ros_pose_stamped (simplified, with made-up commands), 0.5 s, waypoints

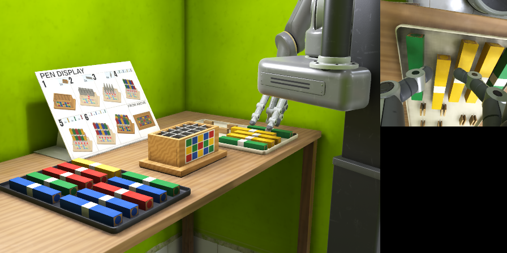R 495 -224 70, 11 10 -99, -43 90 4, 34, tips 0 -30 175, 30 123 159, 0 27 178, -30 123 159. Base. Camera -644 863 433, 82 -53 -24, -54 -84 0
pose: {position: {x: 0.4949, y: -0.2241, z: 0.0696}, orientation: {x: -0.221, y: 0.973, z: 0.036, w: 0.064}}
gripper: {position: 0.0336}
thumb: {thumb_x: 0.0000, thumb_y: -0.0298, thumb_z: 0.1754}
index: {index_x: 0.0303, index_y: 0.1228, index_z: 0.1587}
middle: {middle_x: 0.0000, middle_y: 0.0271, middle_z: 0.1780}
ring: {ring_x: -0.0303, ring_y: 0.1230, ring_z: 0.1586}
base: {forward: 0.0000, left: 0.0000, turn_left: 0.000}

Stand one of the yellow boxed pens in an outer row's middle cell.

pose: {position: {x: 0.5015, y: -0.2370, z: 0.0475}, orientation: {x: -0.221, y: 0.972, z: 0.036, w: 0.065}}
gripper: {position: 0.0307}
thumb: {thumb_x: 0.0000, thumb_y: -0.0283, thumb_z: 0.1764}
index: {index_x: 0.0303, index_y: 0.1259, index_z: 0.1555}
middle: {middle_x: 0.0000, middle_y: 0.0258, middle_z: 0.1776}
ring: {ring_x: -0.0303, ring_y: 0.1252, ring_z: 0.1563}
